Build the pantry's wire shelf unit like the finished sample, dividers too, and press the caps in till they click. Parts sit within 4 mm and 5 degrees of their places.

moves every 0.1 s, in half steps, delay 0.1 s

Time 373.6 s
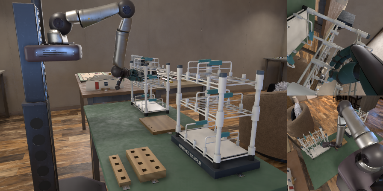C513 R496560622588533533465500594009t516537625i524561625m506561625r490540564l479539557e477455562

R494498495i500501500
R492496495m500501500
R488496495
R483494492i500501500
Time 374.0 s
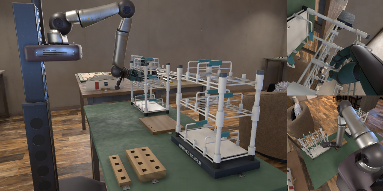C513 R495560622588533533465500594010t516537625i524562625m506563625r490540564l479539557e477455562

R475490489m500501500
R469488487
R463484486i500501500
R467486486m500501500
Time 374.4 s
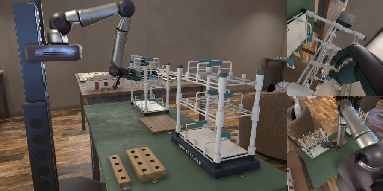C513 R491558620588533533465500594011t516537625i524563625m506564625r490540564l479539557e477454562

Ri500501500
R488496495i500501500
Rm500501500
hold
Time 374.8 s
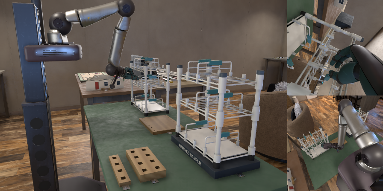C513 R488557619588533533465500594012t516537625i524564625m506564625r490540564l479539557e477453562

hold
R508504505t499491500i500501500r500500502l500500502
R517508512
R529512515
R533512516l500500502
